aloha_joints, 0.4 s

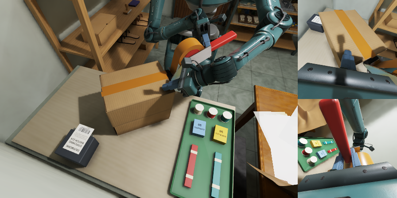R joints 29 4 -63 121 -31 -71 -22, 445 91 317, 92 36 -12, 23 -27 93, 22. L joints 80 13 -83 45 126 -60 -68, 631 -21 246, 7 -78 -62, -100 -9 -1, 0. Torso joints 470. Base. Camera 1000 55 682, -54 -22 -81, -36 93 -1
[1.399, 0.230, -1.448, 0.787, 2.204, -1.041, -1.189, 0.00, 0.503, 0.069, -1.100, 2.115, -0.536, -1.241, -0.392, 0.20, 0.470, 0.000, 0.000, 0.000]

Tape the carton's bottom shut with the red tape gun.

[1.392, 0.212, -1.463, 0.759, 2.192, -1.048, -1.191, 0.00, 0.478, 0.105, -1.114, 2.084, -0.581, -1.186, -0.361, 0.00, 0.470, 0.000, 0.000, 0.000]
